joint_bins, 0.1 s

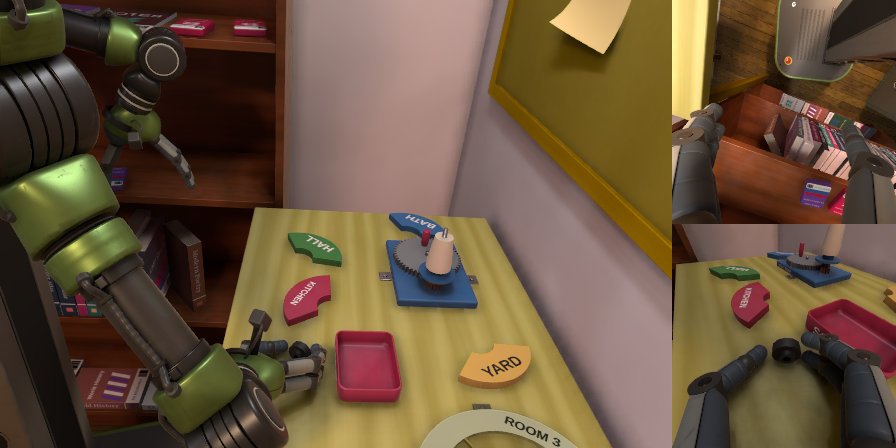R joints 44 -14 60 45 -98 -46, 299 -149 818, 68 61 -41, 71 -70 13, 37, tips 0 -27 145, 12 27 146, -12 27 146. L joints 0 -46 121 0 -109 0, 106 221 913, 10 0 -100, -100 0 -10, 126, tips 0 75 145, 12 -74 147, -12 -74 147. Torso joints 815. Camera 174 -642 1339, 28 81 -51, 96 -29 7

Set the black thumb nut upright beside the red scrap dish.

112 123 144 126 133 157 76 128 128 128 128 128 128 128 128 128 128 128 128 128 128 128 255 128 128 128 128 128 128 128 128 128 128
